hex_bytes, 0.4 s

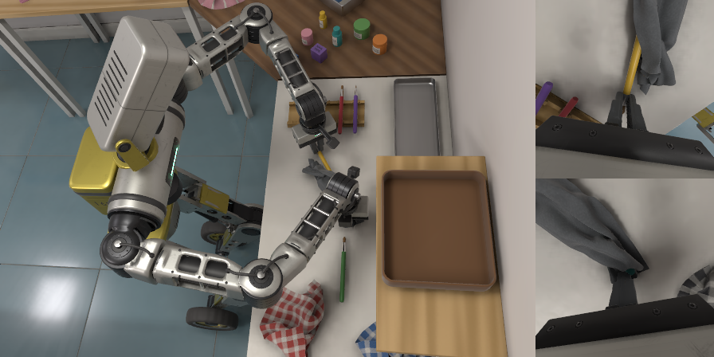R 4 1208 484, 4 100 1, 99 -3 -11, 0. L -66 1193 712, 0 100 0, -93 0 -37, 9. Base. Camera 1222, -15 88 46, 98 17 0

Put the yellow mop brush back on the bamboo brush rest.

800800800800800800FA47A38027EF800800800EFC800800800
